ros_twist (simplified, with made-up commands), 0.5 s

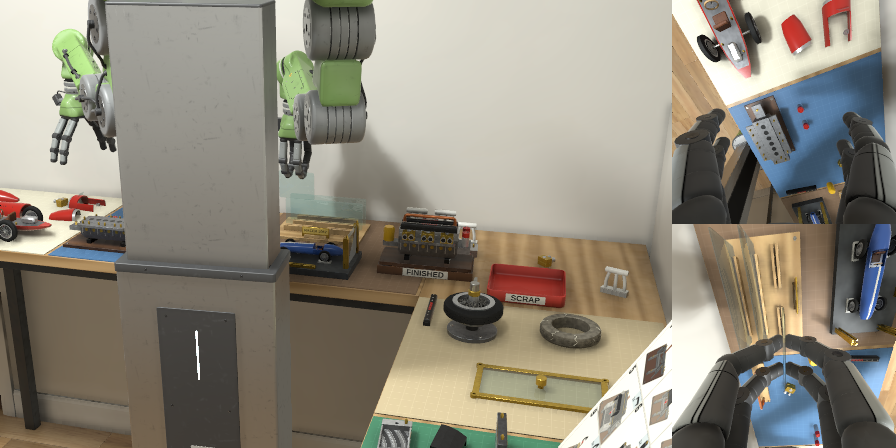R 554 -11 162, 1 0 -100, -99 14 -1, 0, tips 18 -6 145, 18 7 146, -18 6 146, -18 -6 146. L 481 507 208, 0 -1 -100, 90 -44 0, 126, tips 18 74 147, 18 -74 147, -18 -74 147, -18 74 147. Base. Camera -1383 -445 733, 93 16 -34, 17 -99 0

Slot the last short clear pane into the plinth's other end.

right_twist: {linear: {x: -0.076, y: 0.019, z: 0.033}, angular: {x: 0.00, y: 0.00, z: -0.70}}
right_gripper: {position: 0.000}
right_thumb: {thumb_x: 0.000, thumb_y: 0.000, thumb_z: 0.000}
right_index: {index_x: 0.000, index_y: 0.000, index_z: 0.000}
right_middle: {middle_x: 0.000, middle_y: 0.000, middle_z: 0.000}
right_ring: {ring_x: 0.000, ring_y: 0.000, ring_z: 0.000}
left_twist: {linear: {x: 0.000, y: 0.000, z: 0.000}, angular: {x: 0.00, y: 0.00, z: 0.00}}
left_gripper: {position: 0.126}
left_thumb: {thumb_x: 0.000, thumb_y: 0.000, thumb_z: 0.000}
left_index: {index_x: 0.000, index_y: 0.000, index_z: 0.000}
left_middle: {middle_x: 0.000, middle_y: 0.000, middle_z: 0.000}
left_ring: {ring_x: 0.000, ring_y: 0.000, ring_z: 0.000}
cmd_vel: {linear: {x: 0.000, y: 0.000}, angular: {z: 0.000}}
